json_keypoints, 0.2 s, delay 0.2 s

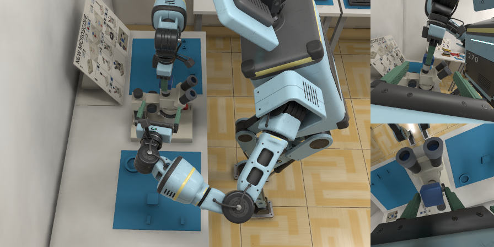R 440 53 285, 4 0 -100, 13 99 1, 60. L 451 187 307, -17 -98 -7, -98 17 -1, 110. Base. Camera 370 1084 1585, 0 -55 -84, -100 -1 1
{"right": {"points": [436.0, 52.4, 404.4, 435.2, 13.1, 284.3, 445.5, 92.2, 284.8]}, "left": {"points": [472.1, 305.1, 316.5, 387.2, 198.6, 307.1, 515.2, 175.9, 307.9]}, "base": [0.0, 0.0, 0.000]}

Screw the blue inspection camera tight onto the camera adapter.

{"right": {"points": [436.0, 52.4, 404.4, 435.6, 16.1, 284.3, 445.2, 89.2, 284.8]}, "left": {"points": [472.0, 305.1, 316.5, 387.2, 198.7, 307.1, 515.2, 176.0, 307.9]}}
